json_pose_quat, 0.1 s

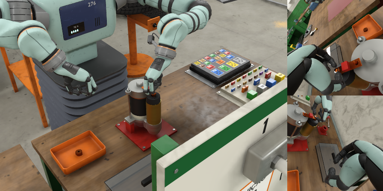R 446 -218 253, 0 0 -100, 76 65 0, 6, tips 14 26 91, 15 52 91, 5 37 62. L 488 -1 186, 0 1 -100, -34 94 1, 6, tips 14 -26 91, 15 -53 92, 6 -36 60. Base. Camera 1133 -520 795, -64 48 -60, 62 79 -3
{"right": {"position": [0.446, -0.218, 0.253], "rotation": [0.001, -0.421, -0.907, -0.001], "gripper": 0.006, "thumb": [0.014, 0.026, 0.091], "index": [0.015, 0.052, 0.091], "middle": [0.005, 0.037, 0.062]}, "left": {"position": [0.488, -0.001, 0.186], "rotation": [0.001, -0.175, 0.985, 0.003], "gripper": 0.006, "thumb": [0.014, -0.026, 0.091], "index": [0.015, -0.053, 0.092], "middle": [0.006, -0.036, 0.060]}, "base": [0.000, 0.000, 0.000]}

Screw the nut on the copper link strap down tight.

{"right": {"position": [0.446, -0.218, 0.252], "index": [0.015, 0.052, 0.092], "middle": [0.005, 0.037, 0.061]}, "left": {"position": [0.489, -0.003, 0.186], "rotation": [-0.001, -0.257, 0.967, 0.002], "gripper": 0.000, "thumb": [0.014, -0.030, 0.091], "index": [0.015, -0.048, 0.092], "middle": [0.006, -0.036, 0.063]}}
